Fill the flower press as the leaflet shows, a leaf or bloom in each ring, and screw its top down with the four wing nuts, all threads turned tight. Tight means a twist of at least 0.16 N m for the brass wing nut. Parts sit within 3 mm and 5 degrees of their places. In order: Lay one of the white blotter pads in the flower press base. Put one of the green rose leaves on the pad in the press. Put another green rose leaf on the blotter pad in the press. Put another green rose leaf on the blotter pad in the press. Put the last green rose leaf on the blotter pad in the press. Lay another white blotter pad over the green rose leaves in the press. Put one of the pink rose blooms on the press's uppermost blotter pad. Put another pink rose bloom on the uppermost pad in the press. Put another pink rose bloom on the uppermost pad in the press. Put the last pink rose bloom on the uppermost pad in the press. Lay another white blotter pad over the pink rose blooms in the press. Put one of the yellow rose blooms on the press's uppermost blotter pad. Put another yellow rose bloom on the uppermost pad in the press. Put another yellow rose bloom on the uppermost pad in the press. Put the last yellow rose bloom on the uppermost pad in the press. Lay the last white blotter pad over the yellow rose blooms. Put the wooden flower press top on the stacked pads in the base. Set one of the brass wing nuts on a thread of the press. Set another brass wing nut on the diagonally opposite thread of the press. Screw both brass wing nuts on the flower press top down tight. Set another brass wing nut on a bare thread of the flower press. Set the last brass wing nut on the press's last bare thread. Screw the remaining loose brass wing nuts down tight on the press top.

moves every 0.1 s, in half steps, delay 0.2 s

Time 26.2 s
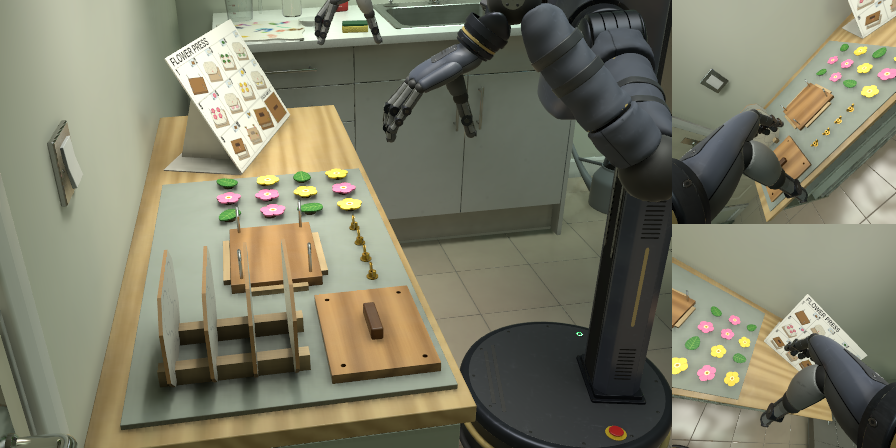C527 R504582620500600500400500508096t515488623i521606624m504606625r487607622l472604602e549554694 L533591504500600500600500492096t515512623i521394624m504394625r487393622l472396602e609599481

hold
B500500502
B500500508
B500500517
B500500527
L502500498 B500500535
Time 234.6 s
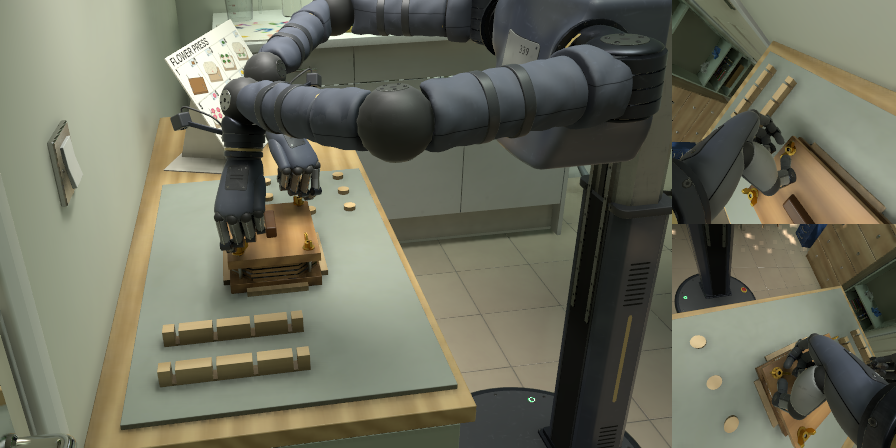C527 R478635544479596518572528436008t517530606i518564608m507543574r490540566l479539560e495569620 L457635500500596528503472596009t517470606i518436608m507457574r490460566l478461559e516572457

R498508502500612500500 L498506498500610500500
R498500502498610500500e514480535 L500500498500610500500
R498500502498604502500 L496498498502606500500
R498500502500600502500 L496500500502600500500
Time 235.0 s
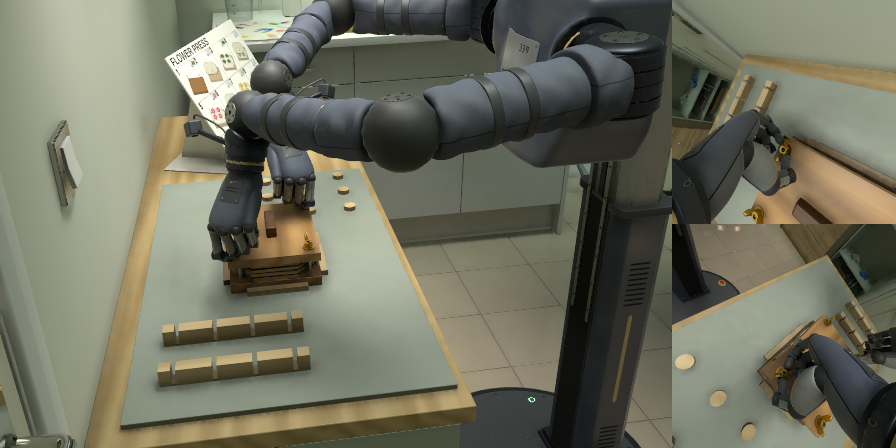C527 R478639545493595529523530407008t517530606i518564608m507543574r490540566l479539560e497567626 L457638500518596523557471577009t517470606i518436608m507457574r490460566l478461559e519572449

R498500504500600500500 L496500500500598502500t500499500
R500500502498598500500t501500501e507526514 L498500500500598502500e509504480
R500500502500600500500e506564512 L498500502502600500500i500501500
R500500504500604498500 L498500502502602500500
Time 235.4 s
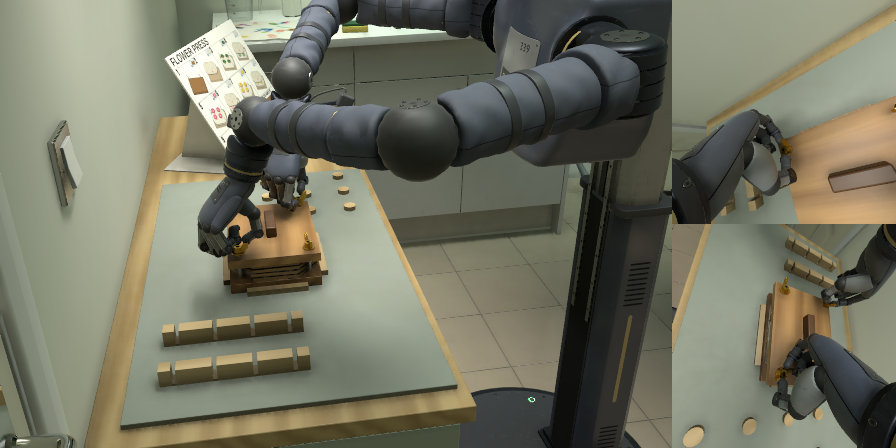C527 R478639545514596526452529417008t517530606i518564608m507543574r490540566l479539560e499567630 L457638499529596504594470515009t518471606i518436608m507457574r490460566l478461559e522573443

R502500504500604500500i500499499 L498500502500602500500t499498500
R502500502500602500500 L498500502500602500500i500501500
R502502502500602500500 L498500502502602500500e493512516
R504500500502604500500t501501499e484508461 L498502502502604500500
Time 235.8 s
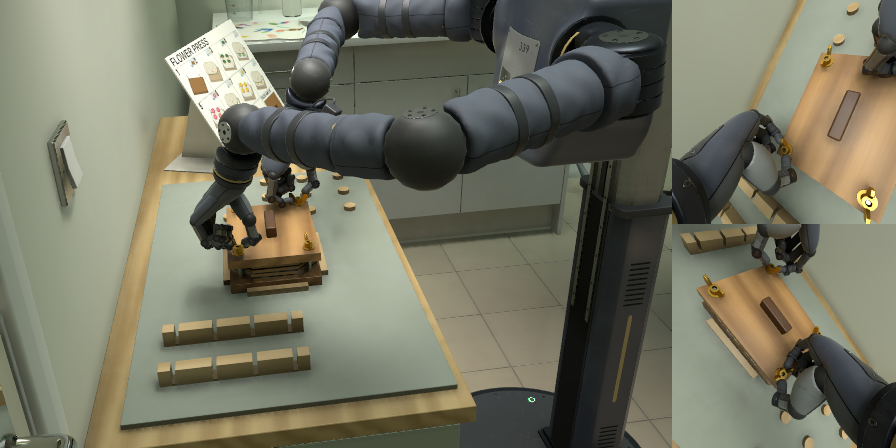C527 R479639545528596508408529474009t517530607i518564608m507543574r490540566l479539560e498574628 L456638499525595483578470445009t518470607i518436608m507457574r490460566l478461559e523576443

R504500500502606498500e482496453 L500500502500606500500
R504502498500610498500 L500500502500610500500
R504500498500596500500 L500500502500598500500t498498499
R500494500500516500500 L500494502500518500500
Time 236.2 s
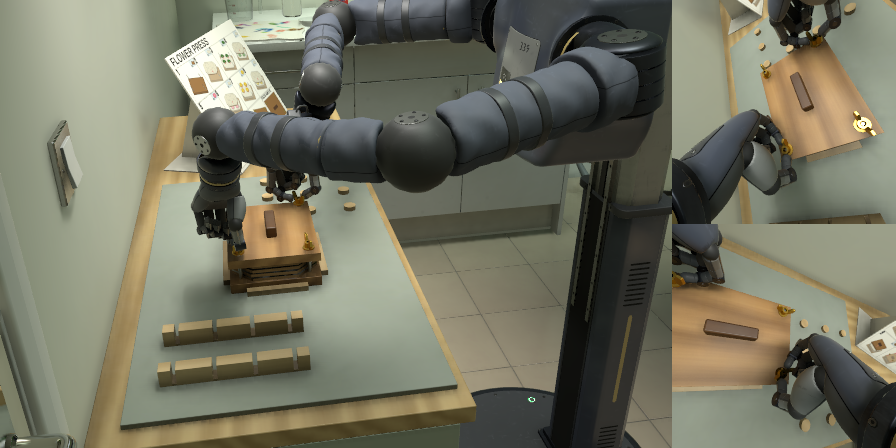C527 R479639545527596488413529540009t517530607i518564608m507543574r490540566l479539560e496575621 L456638499508596472525470408008t518470607i518437608m507457574r490460566l478461559e521577447

R498486500502432498500i500498500 L498486500500432500500e513486467
R498480498502398500500i500499500 L500480496500396500500e516476455
R500480498500392500500i500500501 L502480496500394498500t500501500e518472459
R498484500498394500500t499500500i500501500 L502484498500394498500t501501500e517476467
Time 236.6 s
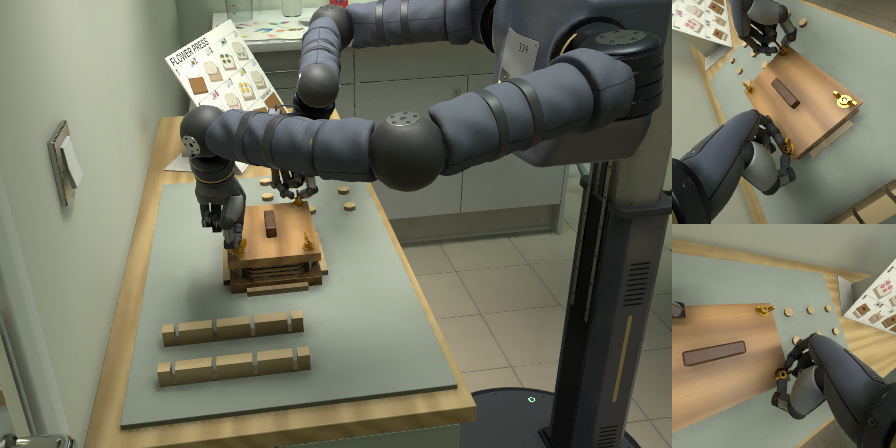C527 R479637545525596484420529552008t518530606i518563607m507543574r490540566l479539560e496575619 L455637499503596471511471405007t517469606i518437608m507457574r490460566l478461559e520577449

R496488500498396500500 L500488498500394500500e513478475
R498494498500396500500 L502494498500396500500e507478486
R500498498500398500500e511504524 L502498498500398500500e500470498
R500500498500398500500 L502500498500398500500
